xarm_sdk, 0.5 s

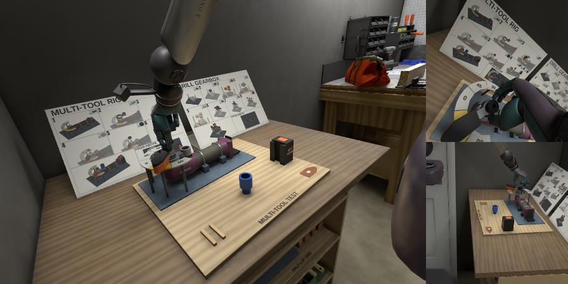R 649 168 150, 0 -1 -100, 100 -2 0, 31, tips 15 24 124, 23 69 126, 7 70 125, -10 40 66, -21 39 60. Base. Camera 106 313 373, 81 -44 -40, -52 -85 -12
arm.set_servo_cartesian([649.0, 168.0, 150.4, 179.9, 0.5, 88.6])
arm.set_gripper_position(272)
arm.move_thumb(15.2, 23.5, 124.4)
arm.move_index(23.4, 68.7, 125.8)
arm.move_middle(6.5, 69.8, 125.3)
arm.move_ring(-9.9, 40.1, 66.0)
arm.move_little(-21.0, 38.8, 59.7)
base.move(0.0, 0.0, 0.0)

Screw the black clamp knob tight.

arm.set_servo_cartesian([648.2, 168.4, 146.6, 180.2, 0.1, 96.2])
arm.set_gripper_position(97)
arm.move_thumb(15.4, 32.7, 122.6)
arm.move_index(23.3, 61.0, 124.4)
arm.move_middle(6.4, 63.2, 124.1)
arm.move_ring(-9.9, 40.1, 65.0)
arm.move_little(-21.1, 39.1, 59.4)
base.move(0.0, -0.2, 0.0)
